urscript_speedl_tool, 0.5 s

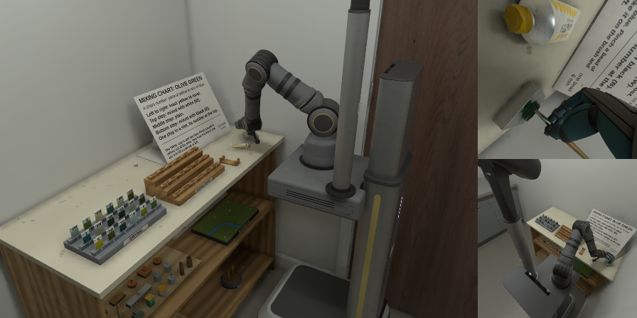R 21 677 1628, 44 31 84, -90 15 41, 4, tips 13 30 105, 18 46 106, 4 49 105. Base. Camera 1535, -1 46 89, 100 3 0

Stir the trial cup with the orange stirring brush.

speedl(in_tool([0.001, -0.017, 0.010, 0.00, 0.00, 0.00]), a=5)
rq_move(255)
set_thumb([0.000, 0.000, 0.000])
set_index([0.000, 0.000, 0.000])
set_middle([0.000, 0.000, 0.000])
set_base([0.000, 0.000, 0.000])
